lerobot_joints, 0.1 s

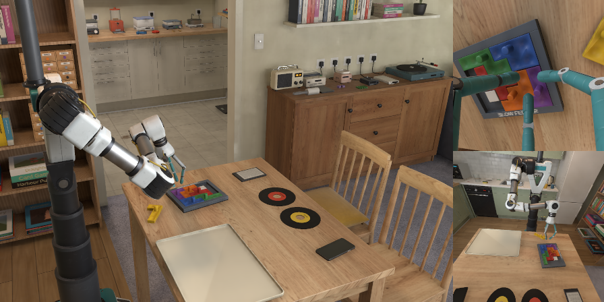R joints 44 10 -80 107 28 -102 -52, 480 101 866, 30 -2 -95, -68 69 -23, 27, tips 0 -20 199, 18 10 199, -17 10 199. Torso joints 457. Base. Camera -83 -1588 1802, 39 82 -41, 90 -43 0
{"j1.pos": 43.8, "j2.pos": 10.0, "j3.pos": -79.8, "j4.pos": 106.9, "j5.pos": 27.6, "j6.pos": -101.7, "j7.pos": -51.8, "grip.pos": 16, "thumb_x.pos": 0.0, "thumb_y.pos": -19.8, "thumb_z.pos": 198.8, "index_x.pos": 17.8, "index_y.pos": 10.0, "index_z.pos": 199.2, "middle_x.pos": -17.4, "middle_y.pos": 9.8, "middle_z.pos": 199.1, "t1.pos": 457.3, "forward.pos": 0.0, "left.pos": 0.0, "turn_left.pos": 0.0}

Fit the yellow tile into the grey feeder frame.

{"j1.pos": 41.9, "j2.pos": 15.9, "j3.pos": -86.6, "j4.pos": 119.5, "j5.pos": 24.6, "j6.pos": -102.5, "j7.pos": -57.4, "grip.pos": 16, "thumb_x.pos": 0.0, "thumb_y.pos": -20.6, "thumb_z.pos": 198.8, "index_x.pos": 17.2, "index_y.pos": 9.6, "index_z.pos": 199.1, "middle_x.pos": -16.7, "middle_y.pos": 9.1, "middle_z.pos": 199.0, "t1.pos": 457.3, "forward.pos": -0.1, "left.pos": -0.1, "turn_left.pos": 0.0}
